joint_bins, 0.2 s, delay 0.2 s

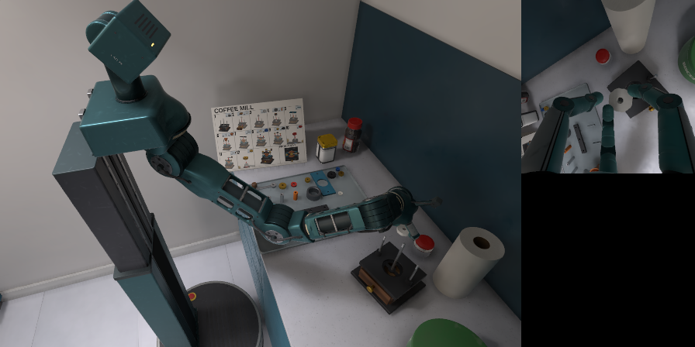R joints 32 52 76 56 -84 124, 674 -204 267, 46 13 -88, -69 -57 -45, 32, tips 0 -18 153, 37 21 153, -11 6 153. Torso joints 755. Base. Camera 191 -666 991, 13 72 -68, 98 -21 -4

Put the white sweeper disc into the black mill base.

128 128 130 126 128 129 29 128 128 128 128 128 128 128 128 128 128 128 128 128
